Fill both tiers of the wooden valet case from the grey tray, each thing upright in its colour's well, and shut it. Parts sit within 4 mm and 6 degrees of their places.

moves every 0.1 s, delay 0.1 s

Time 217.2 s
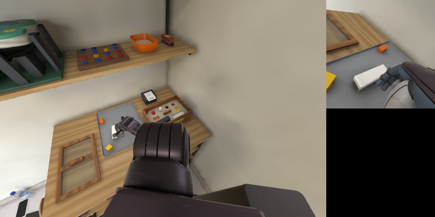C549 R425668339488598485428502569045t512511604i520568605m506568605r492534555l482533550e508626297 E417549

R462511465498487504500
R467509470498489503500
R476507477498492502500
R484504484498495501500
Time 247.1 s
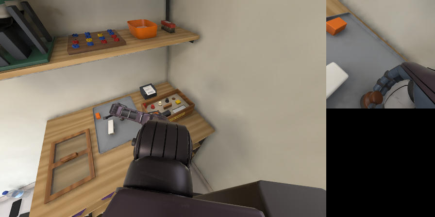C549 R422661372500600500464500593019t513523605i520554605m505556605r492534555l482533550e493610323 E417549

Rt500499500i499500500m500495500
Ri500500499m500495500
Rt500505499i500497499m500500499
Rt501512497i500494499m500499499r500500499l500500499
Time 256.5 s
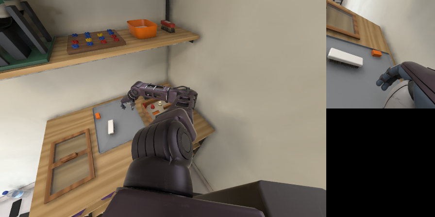C549 R440636369499600501402499521046t513510605i520568606m506568605r492534555l482533550e524584338 E417549

R462502478500480500500
R464503479500480500500
R467505480499481500500
R469508482499481500500
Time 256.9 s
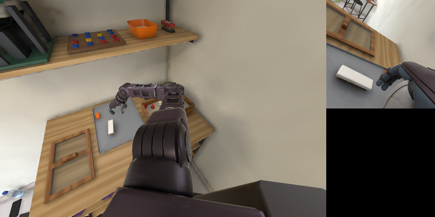C549 R425637360499600501400499494046t513510605i520568606m506568605r492534555l482533550e510582342 E417549

R472511483500482500500
R474518484500486500500
R476528485500492500500
R482532488
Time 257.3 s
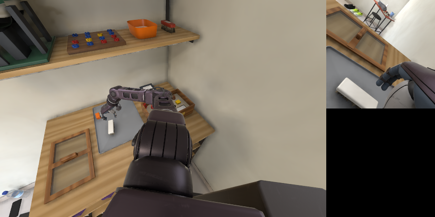C549 R414642354500600500404500470046t513510605i520568606m506568605r492534555l482533550e497589340 E417549

R490529492
R497519496
hold
hold
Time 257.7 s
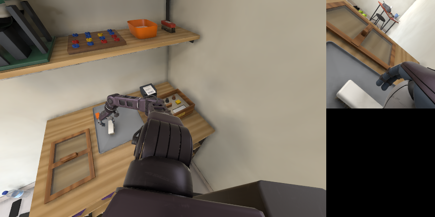C549 R409653351500600500405500468046t513510605i520568606m506568605r492534555l482533550e490596335 E417549

hold
hold
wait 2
R501500500
R502500500
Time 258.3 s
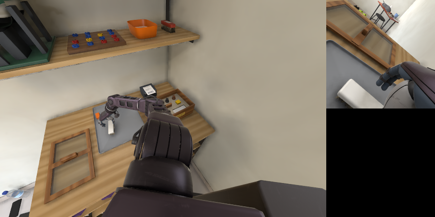C549 R409653351500600500405500468046t513510605i520568606m506568605r492534555l482533550e490596335 E417549

hold
hold
hold
R500508499
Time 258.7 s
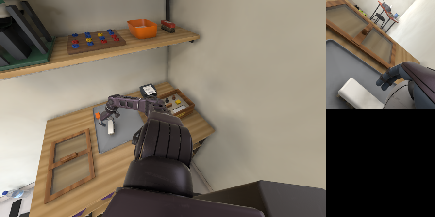C549 R410654351500600500405500468046t513510605i520568606m506568605r492534555l482533550e490596335 E417549

R499517499
R499521498
R499517498
R500511498
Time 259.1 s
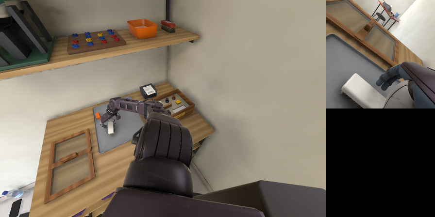C549 R409660351500600500405500468046t513510605i520568606m506568605r492534555l482533550e488598333 E417549

R500504499501500500500
R501500499
Rt500505500i500495500m500495500
hold
